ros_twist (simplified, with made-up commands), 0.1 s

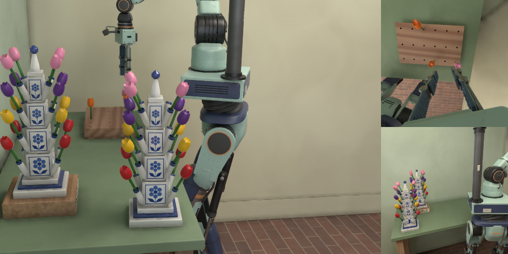R 427 -213 223, 0 3 -100, 63 -77 -2, 42. Base. Camera -264 1878 643, 18 -94 -29, -98 -19 3

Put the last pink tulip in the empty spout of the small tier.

twist: {linear: {x: 0.051, y: -0.145, z: -0.118}, angular: {x: -0.07, y: 0.02, z: -0.14}}
gripper: {position: 0.042}
cmd_vel: {linear: {x: 0.000, y: 0.000}, angular: {z: 0.00}}
